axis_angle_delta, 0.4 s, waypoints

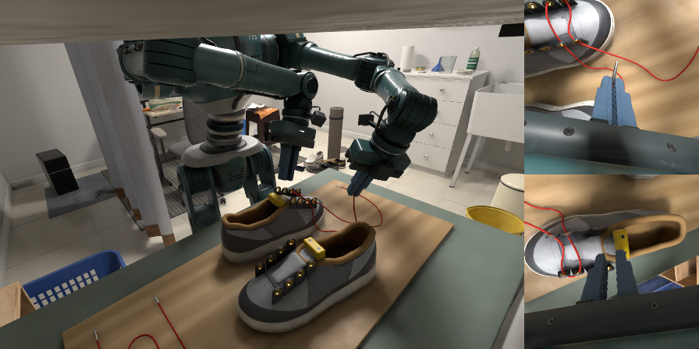R 376 -18 161, 19 -37 -91, 8 -92 39, 12. L 491 88 136, -40 -10 -91, 44 85 -28, 2. Base. Camera 832 -354 447, -77 46 -45, 53 85 -6

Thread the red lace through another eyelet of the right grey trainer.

right position: 1.0 1.7 -2.0
left position: -2.3 -6.2 -2.3; rotation: 0.49 0.34 0.80 26.5; gripper: 0.0
base: 0.0 0.0 0.0
